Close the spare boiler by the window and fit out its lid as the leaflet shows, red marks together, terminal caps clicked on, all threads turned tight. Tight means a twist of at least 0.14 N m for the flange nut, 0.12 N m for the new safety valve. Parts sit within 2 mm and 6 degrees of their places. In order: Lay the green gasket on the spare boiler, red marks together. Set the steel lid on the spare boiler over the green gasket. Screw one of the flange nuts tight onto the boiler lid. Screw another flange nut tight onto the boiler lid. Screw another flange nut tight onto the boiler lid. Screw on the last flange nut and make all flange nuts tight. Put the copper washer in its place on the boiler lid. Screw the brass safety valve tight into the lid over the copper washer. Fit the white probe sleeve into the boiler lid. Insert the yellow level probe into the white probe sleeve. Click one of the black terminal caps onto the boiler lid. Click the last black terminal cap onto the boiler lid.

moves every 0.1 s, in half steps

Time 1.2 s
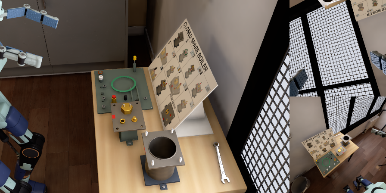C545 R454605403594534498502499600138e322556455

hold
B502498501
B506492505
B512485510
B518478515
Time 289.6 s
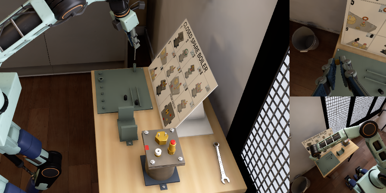C545 R500692533527593526566501424012e455597438

R509418453498514501500e476462460
R512422433497518503500
R512430418499520504500
R515438409499520502500
R515446407499518502500e462464442
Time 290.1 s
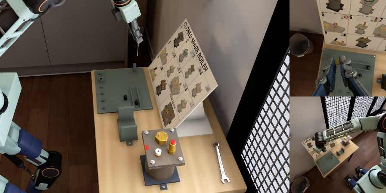C545 R503673512530593520552502415012e446585425

R516452403497518503500e464470442
R518458397497520503500e459470445
R516462395498520501500e456472449
R518464397498520501500e455476451
R518470397499518502500e456478455
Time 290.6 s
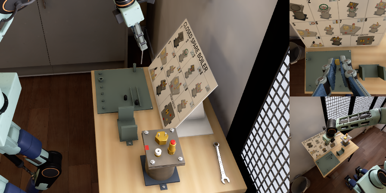C545 R507662485532594513536501407012e434577410

R519472393499518502500e456480457
R517474393498520499500e459484462
R517476393498520499500
R517482393498520499500
R519484393498518499500
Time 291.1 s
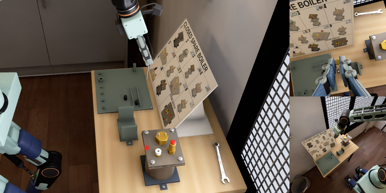C545 R512656456534594507519501402012e422572399

R519488391498518499500e471498469
R517490393498520499500e475502468
R517494391500520500500
R517498391500520500500
R520506389499520498500
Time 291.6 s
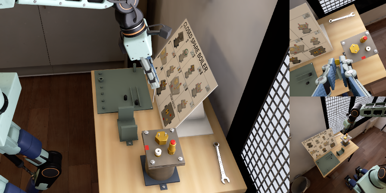C545 R517654426535594501501501400012e414572391

R519514393499518498500e489508472
R516524397499518498500e494512469
R515538398499518498500e500514471
R514554419499518496500e506514479
R511566445499516496500e512514485
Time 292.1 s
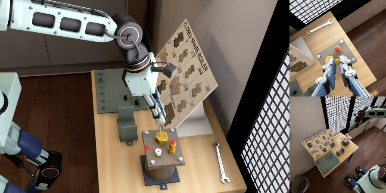C545 R521664401537593495485501401012e413576383

R504560470499512498500
R501546490
R498522499500502500500
R499506502
R499500502
hold
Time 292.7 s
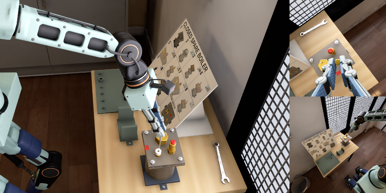C545 R522672398537593494481501402012e416578382

hold
R500506500498500501500
R499512502495500503500
R501516502
R500516500
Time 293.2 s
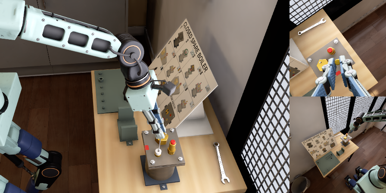C545 R522675399536593492480499402012e418578383

R500514500
R500514500
hold
hold
hold
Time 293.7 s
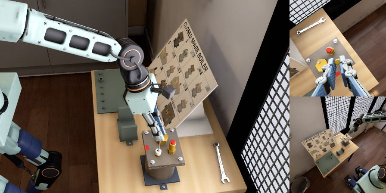C545 R522677398536593492481499402012e419579383

R500514500
R500530500
R499544502
R500548500
R500546500e519516493
